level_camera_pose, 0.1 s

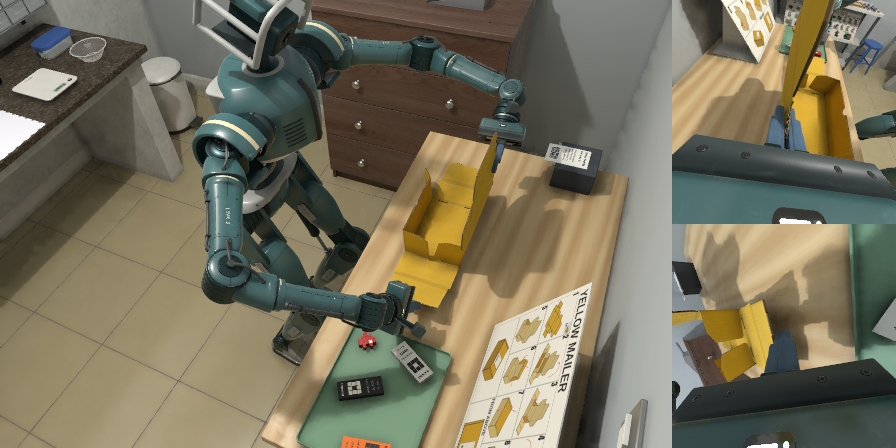R 95 1108 701, 51 71 49, -31 68 -66, 0. L 317 976 1017, -35 47 -81, -91 4 42, 3. Base. Camera 1153, -6 75 66, 100 8 0
R524777425551571549469568434000 L579744504465547419409504542003 B500500500

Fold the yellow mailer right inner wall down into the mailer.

R526770431551569551470571436015 L579744503465547419409505542000
